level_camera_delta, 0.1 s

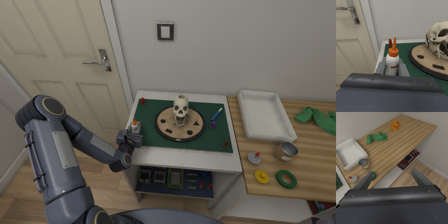R 569 450 55, 56 64 53, 68 1 -73, 110. L -166 667 503, 10 23 97, 98 13 -13, 31. Base. Head 6 48. Camera 745, 0 74 67, 100 0 0

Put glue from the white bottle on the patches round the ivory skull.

R500500500 L532495489501503528498 B500500500
